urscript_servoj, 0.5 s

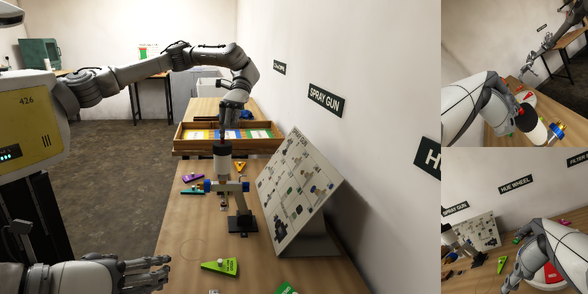R joints 37 51 -41 98 -87 28 -150, 616 -61 199, -8 84 -53, 97 18 13, 104, tips 9 -10 133, 25 112 135, 7 113 135, -11 113 131. L joints 83 85 -75 94 154 -60 -60, 606 309 333, 0 -35 -94, -26 91 -33, 0, tips 22 -48 87, 18 -52 135, 6 -47 80, -11 -43 71. Torso joints 707. Base. Camera 938 -295 596, -45 80 -40, 87 49 -1
servoj([0.6531, 0.8972, -0.7182, 1.7104, -1.5129, 0.4813, -2.6182]) # right
rq_move(0) # right
set_thumb([0.009, -0.010, 0.133]) # right
set_index([0.025, 0.112, 0.135]) # right
set_middle([0.007, 0.113, 0.135]) # right
set_ring([-0.011, 0.113, 0.131]) # right
servoj([1.4536, 1.4905, -1.3109, 1.6416, 2.6797, -1.0499, -1.0504]) # left
rq_move(255) # left
set_thumb([0.022, -0.048, 0.087]) # left
set_index([0.018, -0.052, 0.135]) # left
set_middle([0.006, -0.047, 0.080]) # left
set_ring([-0.011, -0.043, 0.071]) # left
set_torso([0.707])
set_base([0.000, 0.000, 0.0000])

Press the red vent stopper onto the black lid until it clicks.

servoj([0.6533, 0.9004, -0.7181, 1.7155, -1.5158, 0.4802, -2.6132]) # right
servoj([1.4800, 1.6799, -1.2468, 1.8192, 2.7198, -1.0784, -0.9774]) # left
set_thumb([0.023, -0.048, 0.087]) # left
set_index([0.018, -0.053, 0.135]) # left
set_base([0.000, 0.000, -0.0001])
